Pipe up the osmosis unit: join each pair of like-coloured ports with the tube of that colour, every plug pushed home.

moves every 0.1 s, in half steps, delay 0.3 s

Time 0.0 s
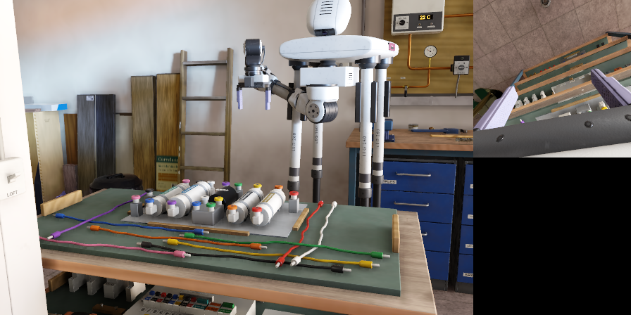C510 R514530680500600499587500450110e525502765

hold
B502498501
B509494503
B518488507
B526482510
B534477513
B541473515
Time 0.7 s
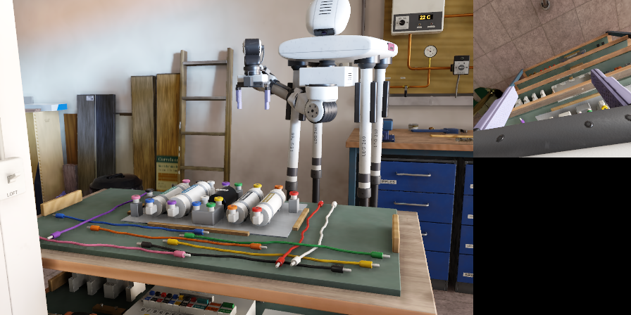C510 R512529679499600499587500451110e523502764

B547469518
B552466520
B555464521
B557463521
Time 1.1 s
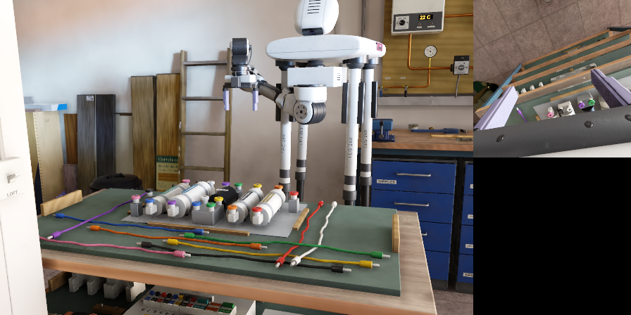C510 R499530666500600499589500454110e508502753

B557463522
B556463521
B553465520
B550467519
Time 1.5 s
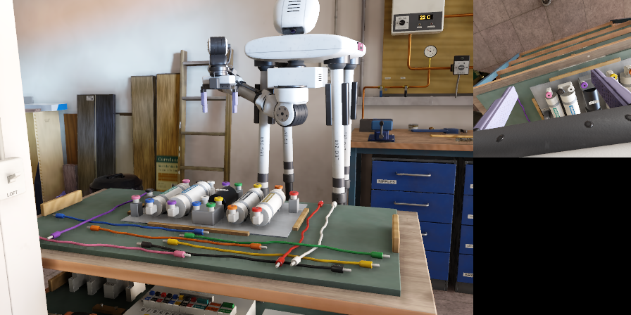C510 R480530645500600499592500460110e484502734

B545471517
B538475515
B531479512
B523484509
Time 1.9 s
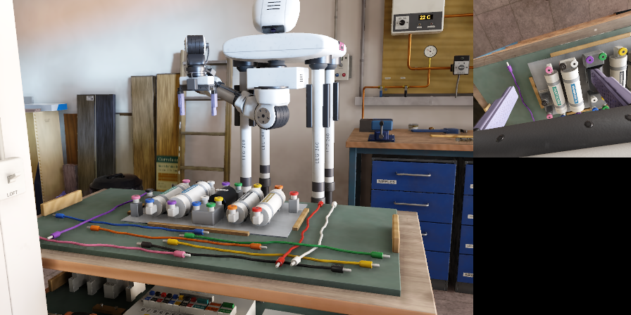C510 R463530625500600499594500465110e461502713

B514490505
hold
hold
hold
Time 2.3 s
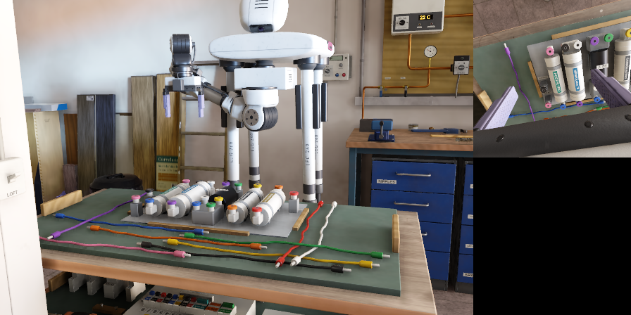C510 R454530613500600500595500469110e448502699

hold
hold
hold
hold
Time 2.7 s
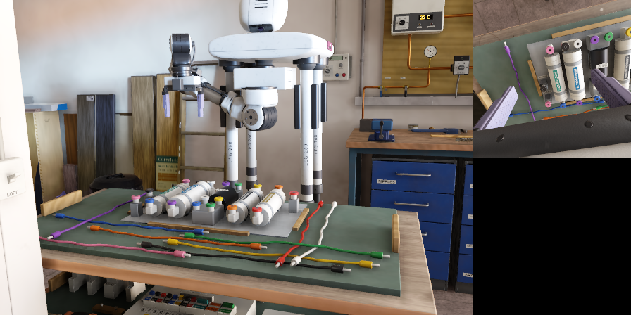C510 R454530613500600499595500469110e447502698

hold
B500495500
B500486500
B500476499
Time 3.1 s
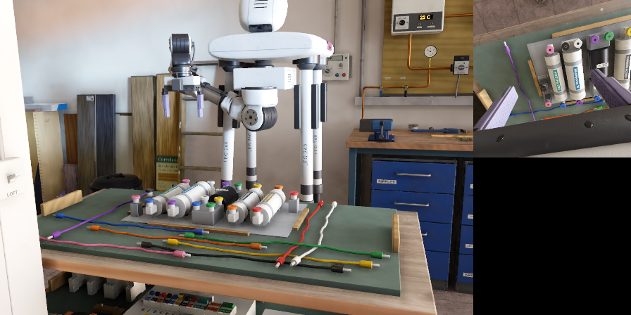C510 R454530613500600499595500469110e447502698

B500469499
B500466499
B500468499
B500473499
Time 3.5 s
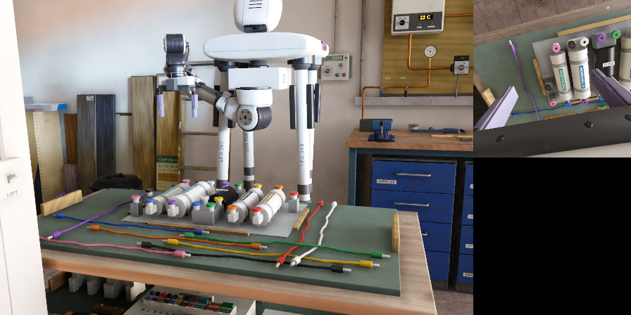C510 R447530615500600499595500469110e442502700

B499480499
B499490500
hold
hold
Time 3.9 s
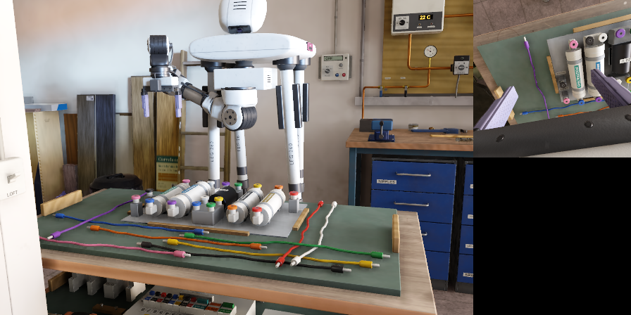C510 R434530620500600499595500468110e429502705

hold
hold
hold
hold
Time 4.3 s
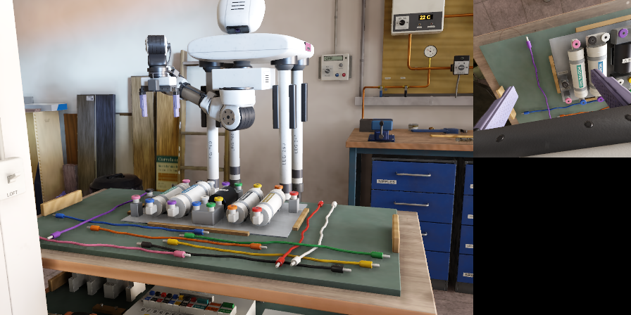C510 R433530620500600499595500468110e427502706

R494522492509500498460
R486544483519502494460
R484558475526504491460
R483564470531504490500e470492431
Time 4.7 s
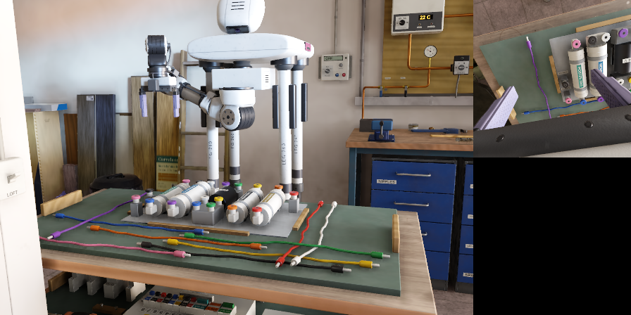C510 R433530620500600500595500468110e427502706

R482570482531502490460e473500434
R480574496531502490460e475512445
R482578513531504490460e478522461
R483580523531504490472e480528470
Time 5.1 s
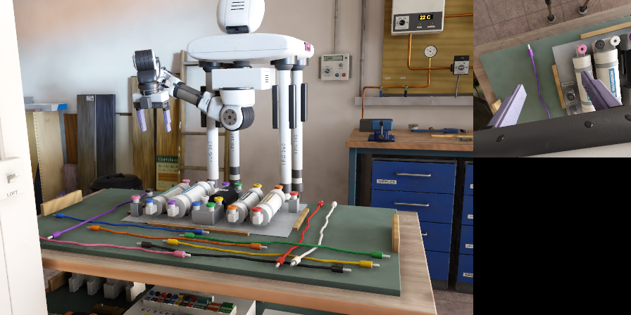C510 R429543615507598520594500466076e421501694

R481580524531504490500e480532470
R478578521531502490500e484516463
R470576520529502488500e488508458
R461572522529500488500e486516459
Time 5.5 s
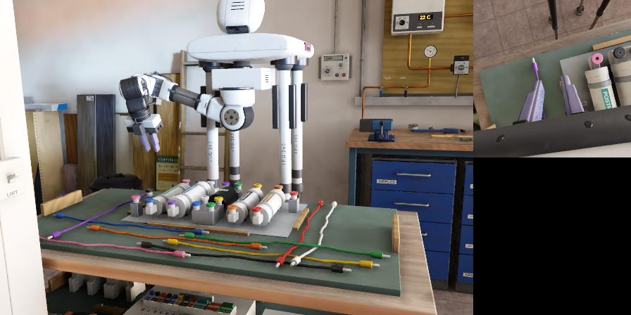C510 R425560618516589542593500464026e416505685

R461570522526500488500e487516454
R464568520525500489500e488518452
R470560515520498493500e491514452
R479550510515498495500e495510460
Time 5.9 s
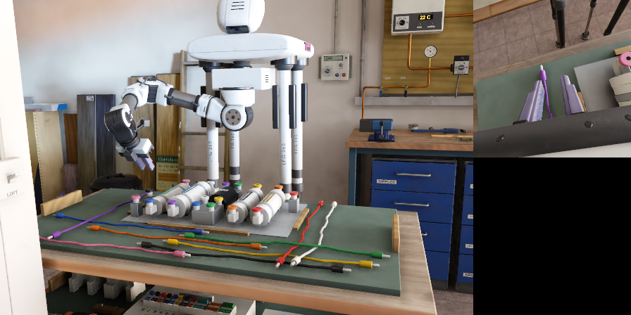C510 R418577623524576561593500463026e413509676

R491528505507500496500e498504476
Re499502493
hold
hold
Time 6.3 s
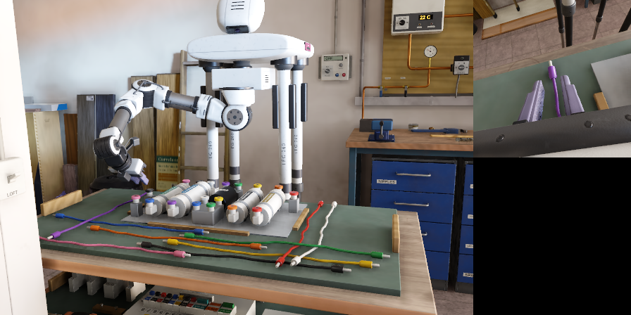C510 R413589626528565571593500463026e411513666

R509520526500498500500
R520540551501496502500
R520544548
R511534528
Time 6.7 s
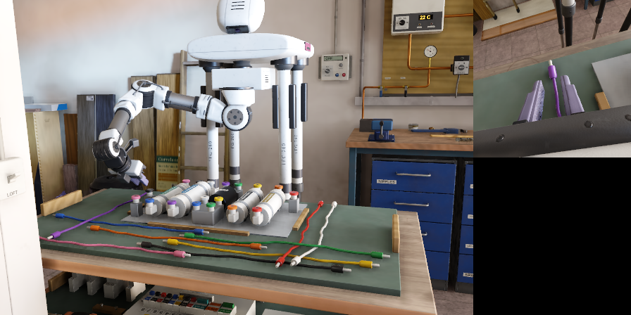C510 R413589626528565571593500463026e411513665

R503524513
R502514506
hold
hold
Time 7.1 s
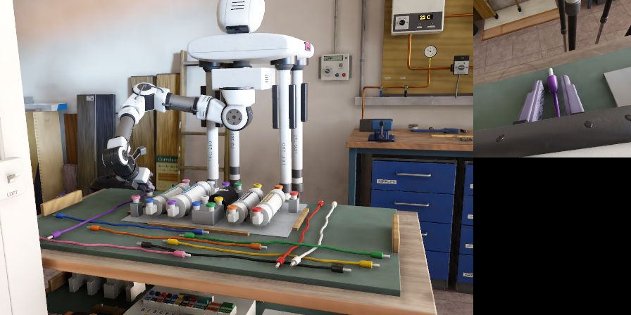C510 R416598635527565572593501464026e410516671

R500500500500498500474
hold
hold
hold
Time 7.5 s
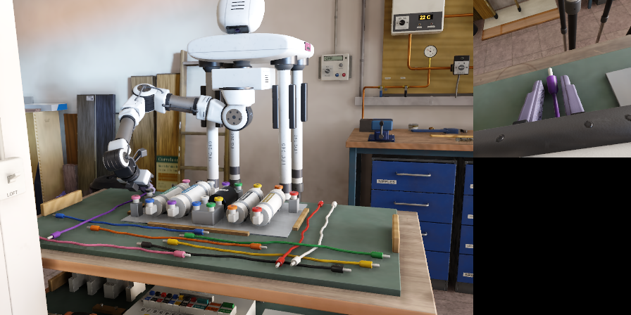C510 R416599635527564572594501465026e410517671

hold
hold
hold
hold
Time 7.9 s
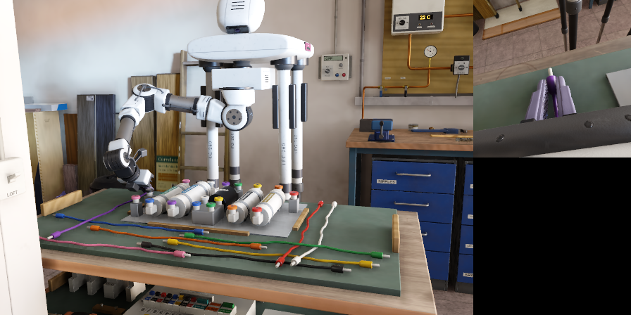C510 R416599635526564572594501465013e410517671

Re502486493
Re504474483
Re507462478
R500496500498502501500e508464485
R503480500495510504500e509472511
R504462499492516509500e513468534
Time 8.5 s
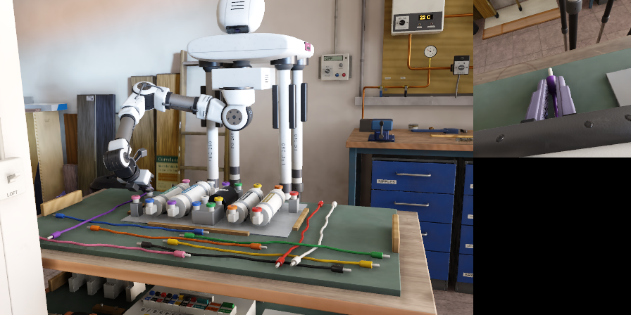C510 R416599635526564572594501465013e411514670

R509450498490524513500e516468547
R512446495490528519500e517476554
R513448494491532521500e517484557
R513450494493532522500e516490552
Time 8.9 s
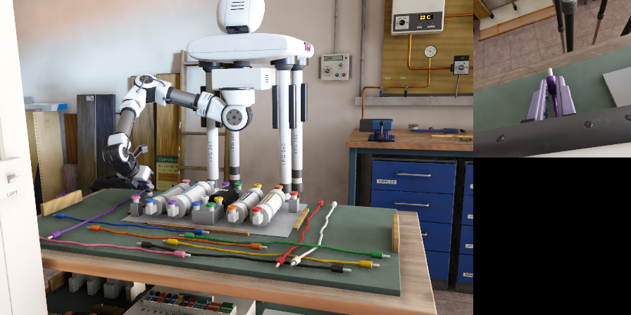C510 R417595635528568568591503459013e413507671

R516452494495532522500e516492547
R519454494495530522500e515500545
R519456494497530524500e512510545
R517458496497530524500e512504539
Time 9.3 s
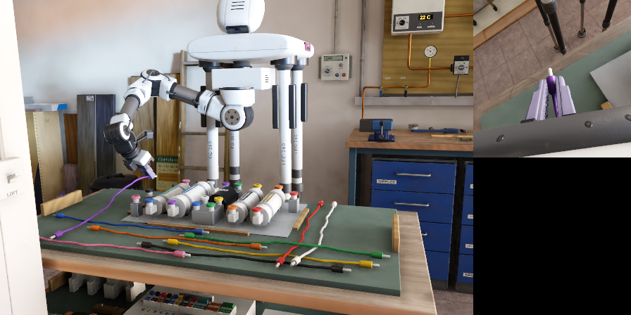C510 R419584634531577556579512440013e417502683

R517462496497530524500e513502536
R520464496497530524500e514498532
R523464496497530524500e513502528
R523464496498530525500e515492524
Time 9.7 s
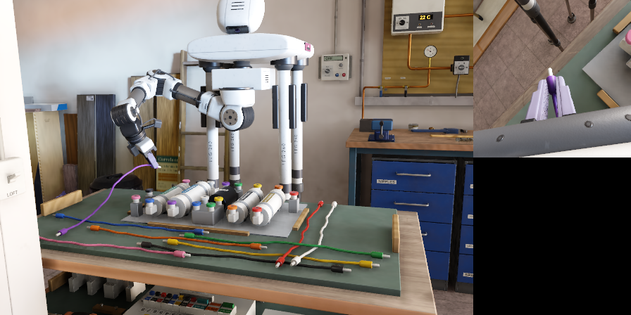C510 R423574633528584547560523423013e420503692

R523468496500530524500e514486517
R523470496501530526500e510492515
R526472496499528527500e508498512
R527474498499528527500e505502509
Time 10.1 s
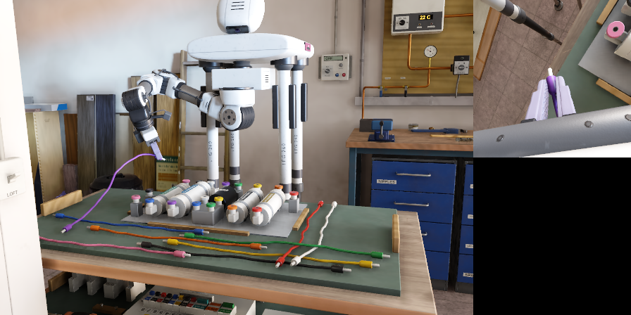C510 R428566632522590539537530412013e423502699

R530476498501528526500e503498503
R533478498504528526500e498496494
R536480499504530526500e497492487
R538480499505530525500e492498481
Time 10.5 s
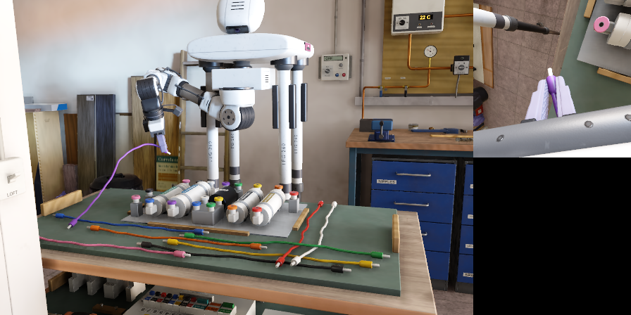C510 R434560631511593535511534406013e425501701

R541482499505530525500e485504473
R546484498507530523500e487492466
R551488496507530523500e488484455
R558492490507532523500e481490440
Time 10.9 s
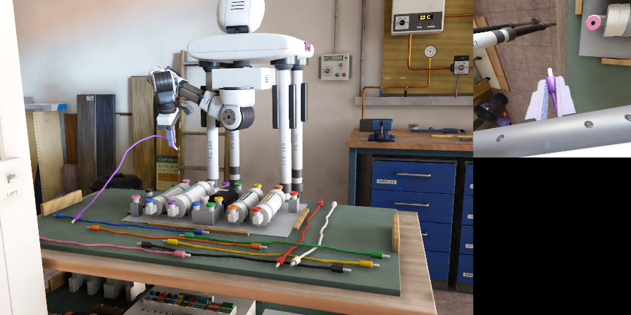C510 R441555631501593536483536408013e424500699

R561500485505532522500e477496427
R563508478504530523500e474498411
R565518468501530526500e477498393
R567526459498528525500e483500375
